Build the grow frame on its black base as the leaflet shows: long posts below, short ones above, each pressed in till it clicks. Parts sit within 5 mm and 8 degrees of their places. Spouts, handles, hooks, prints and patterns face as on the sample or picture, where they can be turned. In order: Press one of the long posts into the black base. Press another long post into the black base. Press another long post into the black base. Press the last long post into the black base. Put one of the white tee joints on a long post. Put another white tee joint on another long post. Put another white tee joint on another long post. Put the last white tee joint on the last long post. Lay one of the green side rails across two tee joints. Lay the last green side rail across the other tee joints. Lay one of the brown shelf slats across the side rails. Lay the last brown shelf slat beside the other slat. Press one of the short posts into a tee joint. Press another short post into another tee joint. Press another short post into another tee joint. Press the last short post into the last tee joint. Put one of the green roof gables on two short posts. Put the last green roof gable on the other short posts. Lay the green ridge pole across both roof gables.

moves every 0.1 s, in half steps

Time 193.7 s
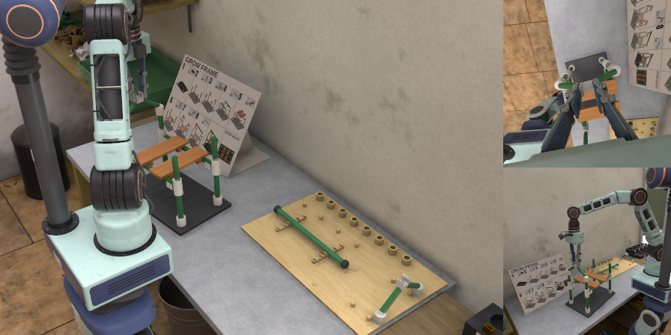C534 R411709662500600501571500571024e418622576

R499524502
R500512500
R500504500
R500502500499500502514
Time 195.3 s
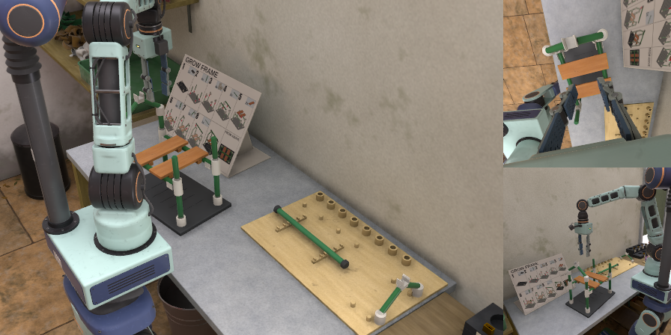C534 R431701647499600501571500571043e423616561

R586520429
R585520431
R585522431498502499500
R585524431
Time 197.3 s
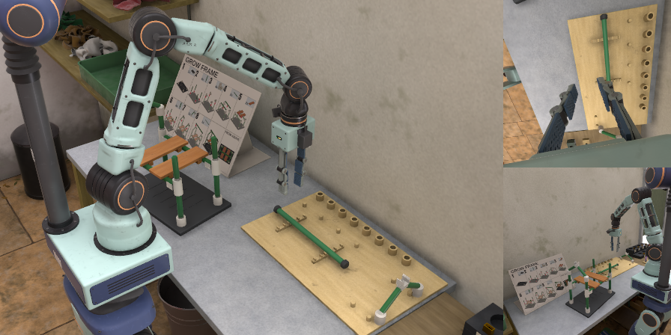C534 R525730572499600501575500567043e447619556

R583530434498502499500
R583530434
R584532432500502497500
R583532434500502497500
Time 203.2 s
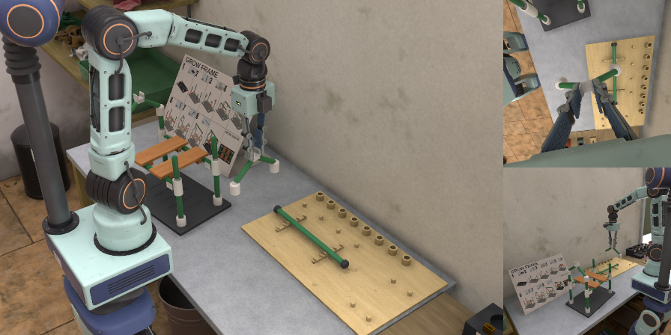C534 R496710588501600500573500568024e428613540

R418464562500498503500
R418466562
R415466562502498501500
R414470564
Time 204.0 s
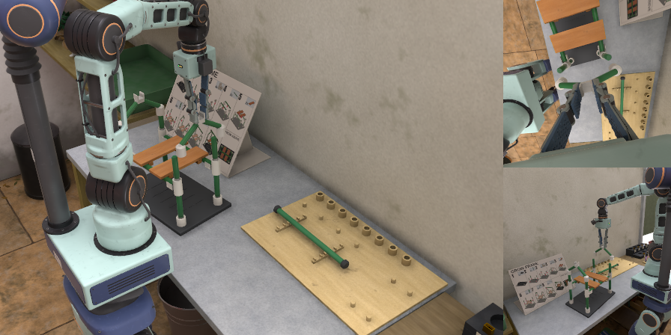C534 R460699614500600500571500570024e422613536

R456516533
R478514516
hold
hold
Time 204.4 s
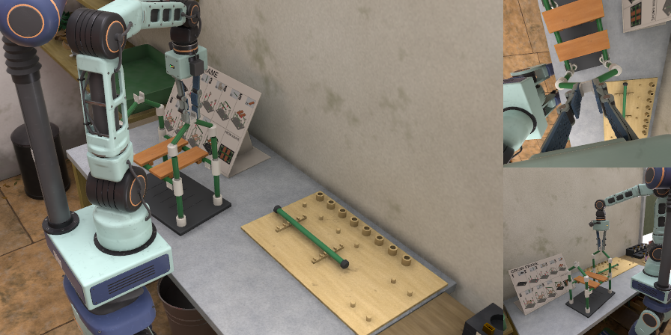C534 R455701617499600500571501570024e422613538

hold
hold
R503512500
R506522499501500498500
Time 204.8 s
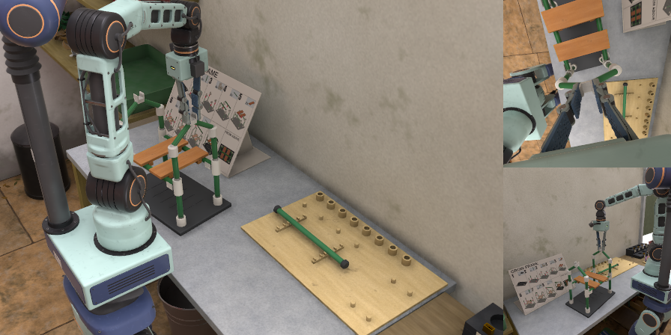C534 R456703617499600500571500570024e422613538

R506526499
R504528498
R504530498
R501536498
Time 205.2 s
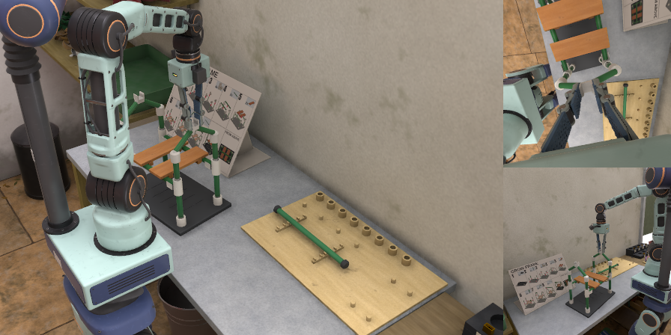C534 R457707617500600501571500570024e423613539

R500538497
R500536500
R500532500
hold
hold
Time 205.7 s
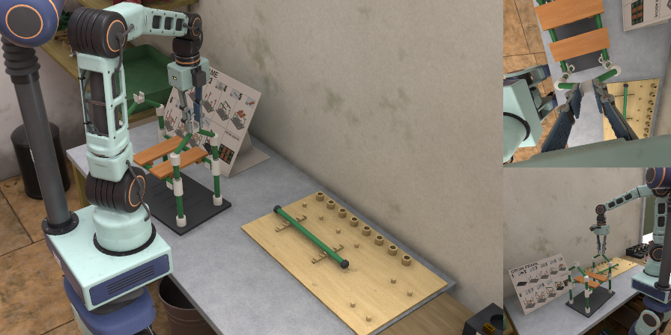C534 R457709617500600501571499570024e423613539

R500520500
R500510500
R500504500
R500502500497500500513
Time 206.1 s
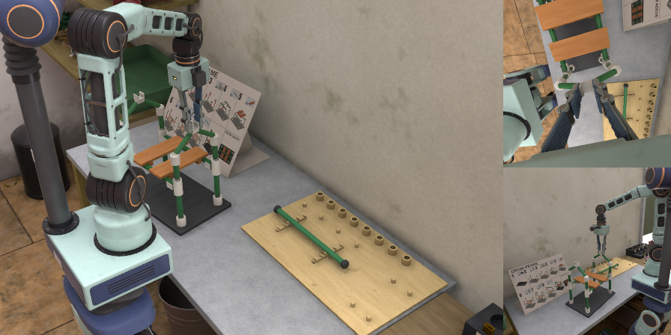C534 R457709617500600501571499570024e423613539

hold
hold
hold
R502496501
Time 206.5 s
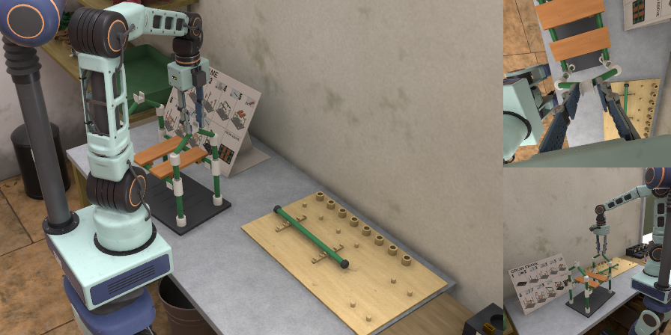C534 R457709617500600500571500570037e423613539

R502472501
R504450498
R517454490
R536476481500502500500
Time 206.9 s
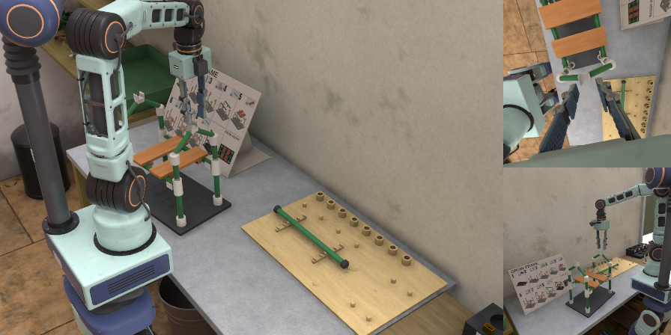C534 R459700616500600500571500570037e422613538

R560506472
R579532463500502500497
R587548459500504500500
R587554459500506500500
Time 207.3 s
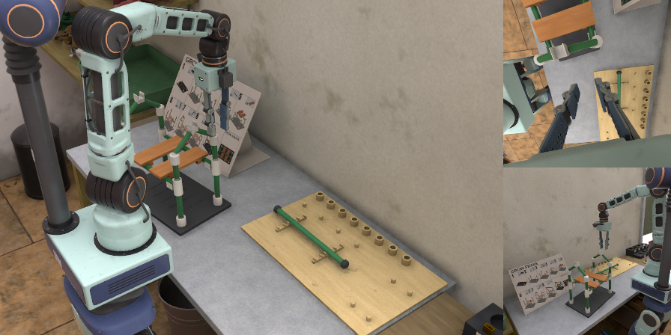C534 R477707608499600500573500568034e425613539

R584556460
R583558461500504500500
R583560461498506499500
R581562463
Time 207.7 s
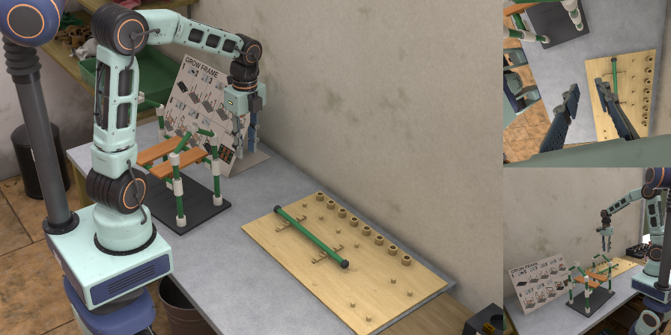C534 R495720599499600500575501566034e432614547

R579562463501504498500e542514548
R579562463501506498500
R580564464
R581566463500504497500
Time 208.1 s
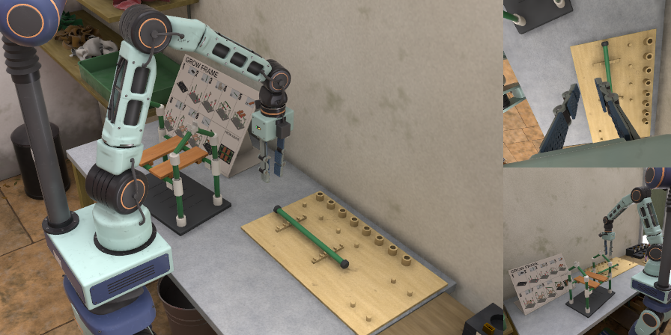C534 R513735591499600500577501563034e443618558

R579566463500506497500
R578566465
R578566465501504498500
R578568465501504498500
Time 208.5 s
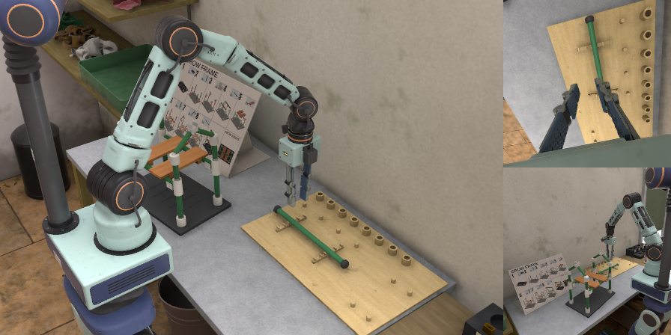C534 R530749583499600500580501560034e459626565

R575570465500504500500
R574570467498504499500
R562562473500504497500
R543548482
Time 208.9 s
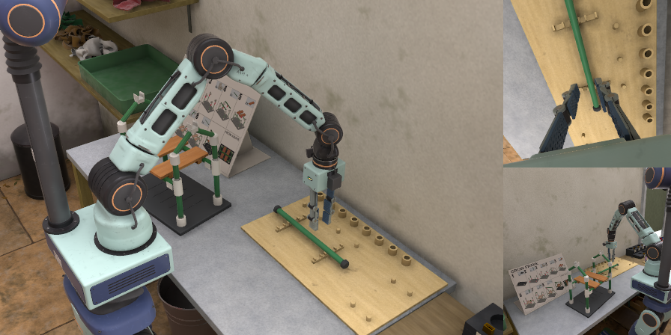C534 R544764576499600500581501558034e475638567

R520526490
hold
hold
hold
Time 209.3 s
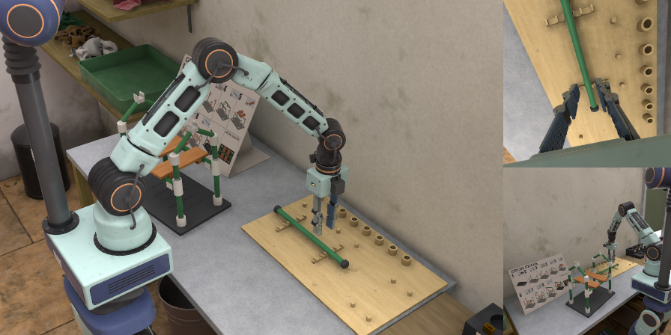C534 R546766576500600500581500558034e478640567

R488522513
R477546525
R481562523e512526524
R493562510e520532520
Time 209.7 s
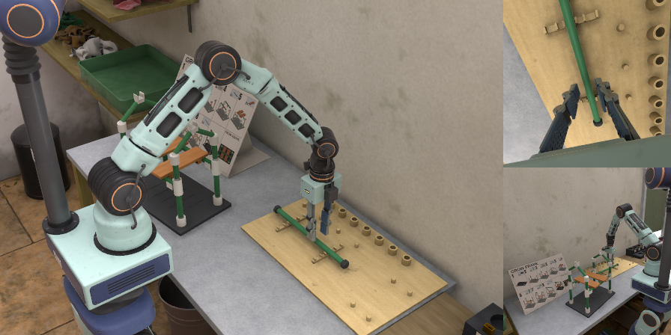C534 R542776580500600500581500558034e479644570

R499552502e520528510
R500538500e516520505
R500518500
hold
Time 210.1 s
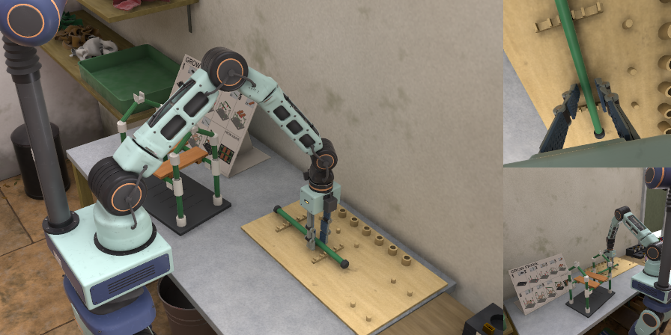C534 R542783579500600500581500558034e482648572

hold
R500500500500500500466
hold
hold
hold
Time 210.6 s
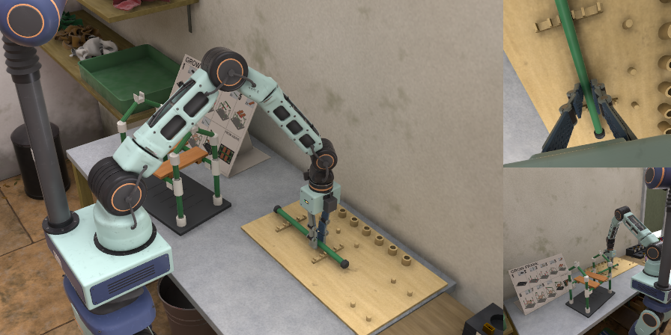C534 R542783579500600500582500558015e482648572

hold
hold
hold
hold
R499468502
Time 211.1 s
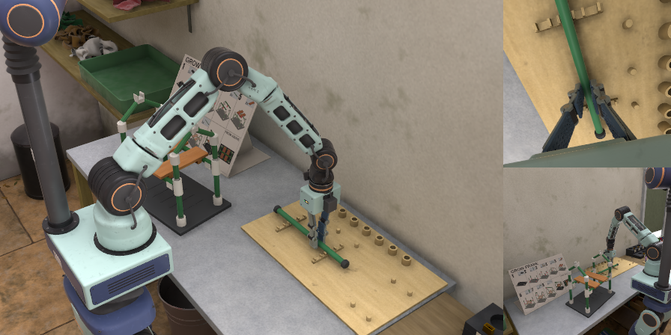C534 R542782579500600500582501558015e482648572

R495434504
R483410517
R472406529
R461408541500498500500
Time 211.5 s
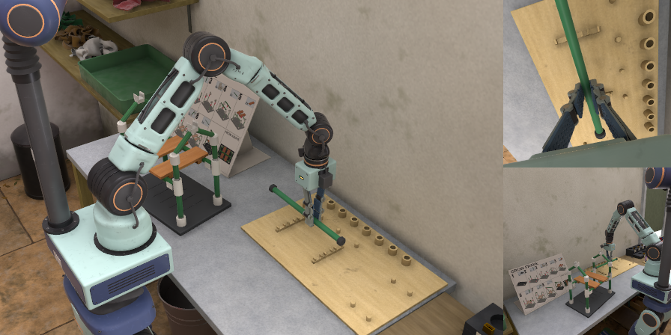C534 R538763584500600500581500558015e473638570

R450412545500496500500e431452499
R445418549500496503500e433458501
R441420551500496503500
R439424550499496502500
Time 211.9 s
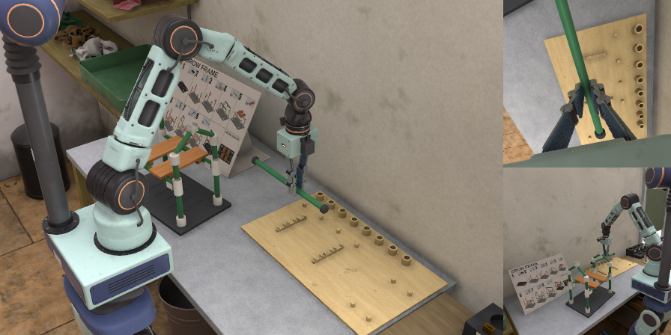C534 R525745595500600500579500561015e457628569

R434426551499496502500
R432430549500496503500
R430432548502496501500
R427432549500496500500
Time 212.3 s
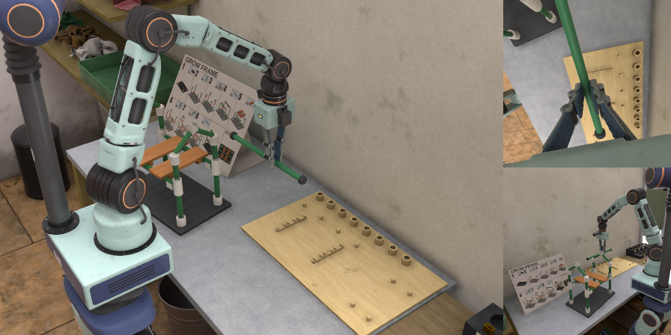C534 R510729606501600500578499563015e444621564

R425434549499496502500
R424436546500496503500
R423438545500496503500
R419438543500496500500
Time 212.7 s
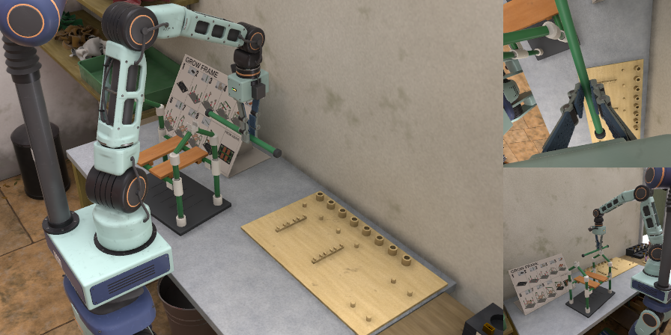C534 R493715616500600500576500565015e435616557

R418440542500496500500
R416444540502496501500
R415446539500496503500
R411448537500496503500
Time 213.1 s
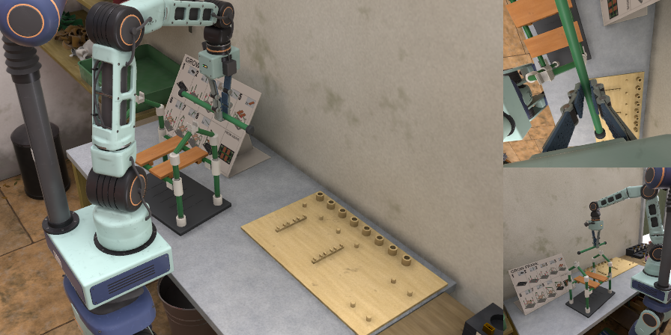C534 R474703624500600500574500568015e429614551

R410450536500496500500
R406452533500496500500
R405456532500496503500
R406466528500496503500
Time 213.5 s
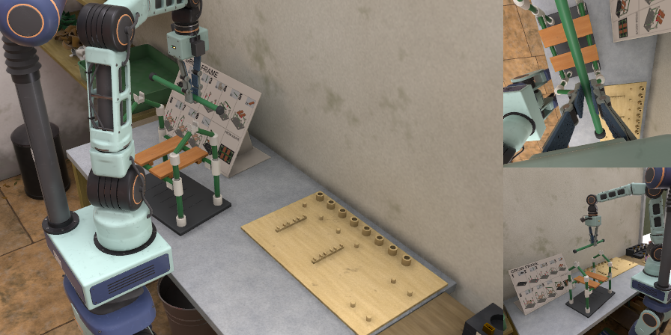C534 R454693631500600500572500570015e425613548

R409480523
R432506515
R460532508
R483552503
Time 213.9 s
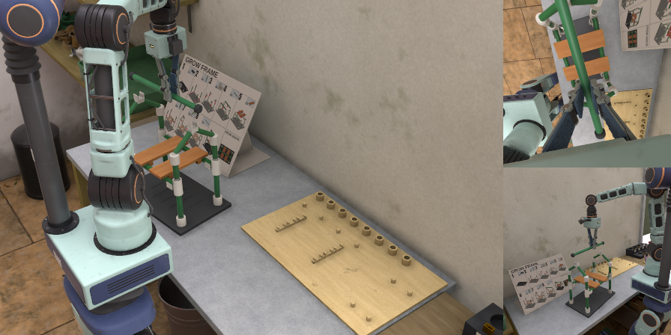C534 R441696634500600500571500570015e423613548

R496556502
R502536501
hold
hold
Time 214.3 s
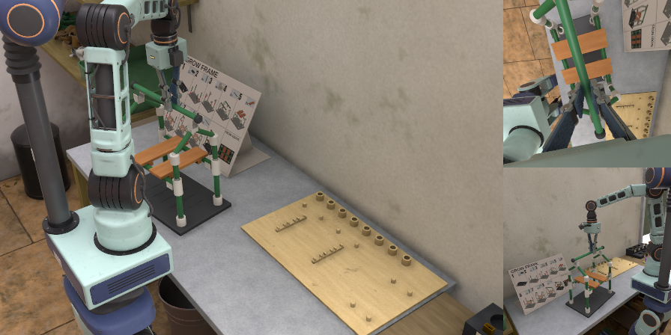C534 R441702634500600500571500570015e423614549

hold
R498512499
R498524496500498500500
R498526496
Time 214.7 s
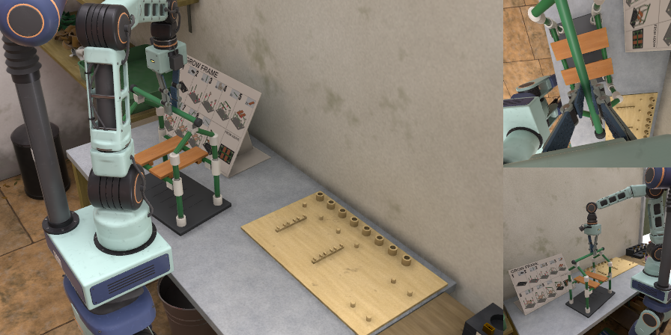C534 R440705633500600500571500571015e423614549

R498524499
R500520500
R500514500
R500506500
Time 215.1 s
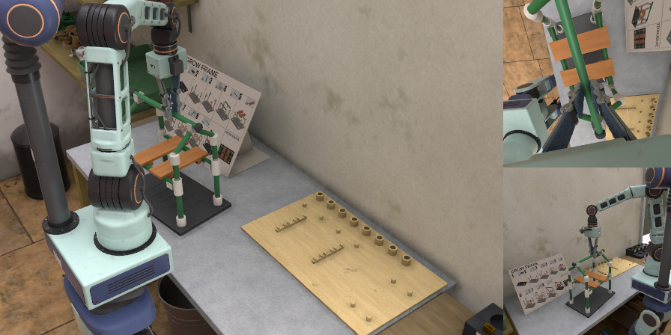C534 R440708633500600500571500571015e423614550

hold
hold
R500508500500500500515
hold
hold
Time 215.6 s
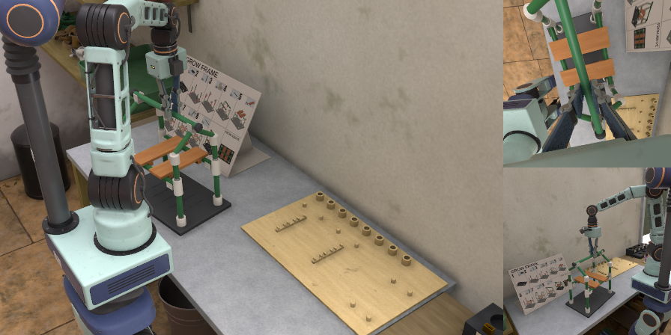C534 R440709633500600500571500571021e423614550

hold
hold
hold
R498488499
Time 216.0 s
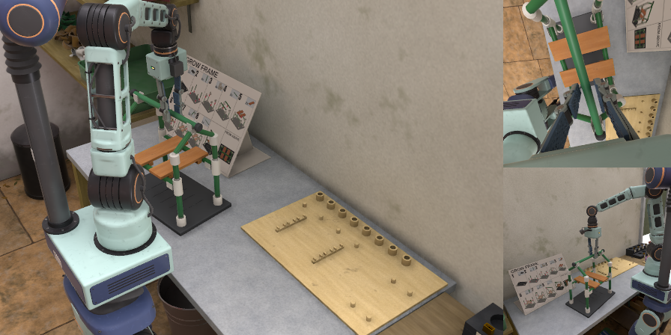C534 R440709633500600500571500571030e423614550

R497468498
R485454489500500500540
R466452475
R447452464
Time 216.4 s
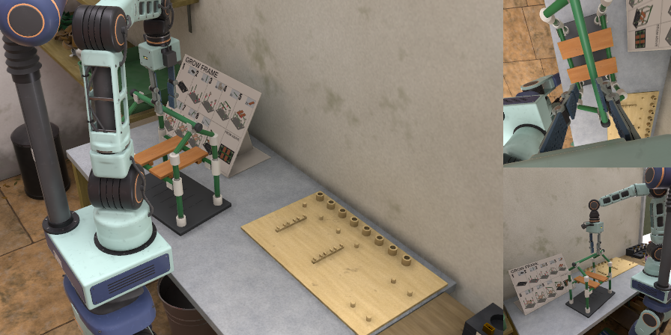C534 R435699630500600500571500571042e422613545

R436452456
R437460457
R450474464
R466488475
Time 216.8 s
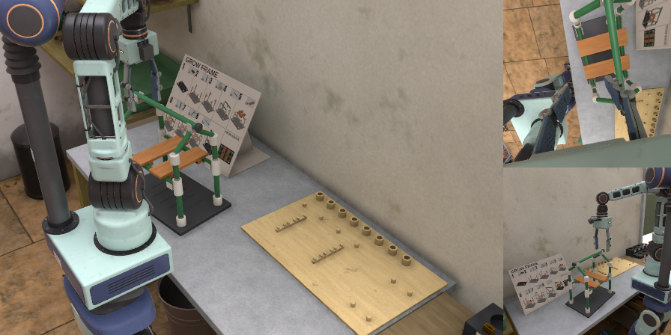C534 R423692621500600501571499571070e420612534

R485496489
hold
hold
hold
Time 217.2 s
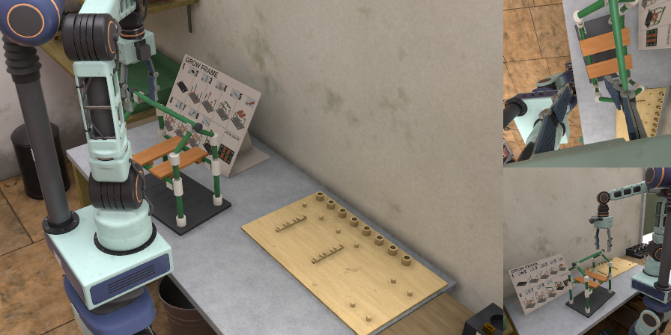C534 R422692620500600500571500571070e420612532

hold
hold
hold
hold
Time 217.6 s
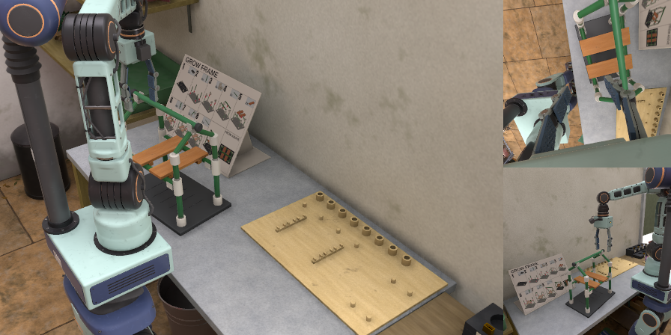C534 R422692620500600500571500571070e420612532

hold
hold
hold
hold
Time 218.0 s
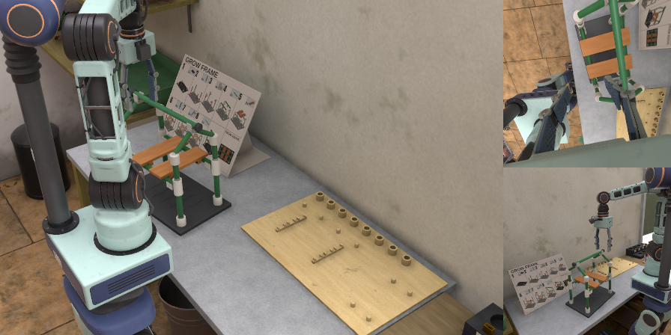C534 R422692620500600500571500571070e420612532

done
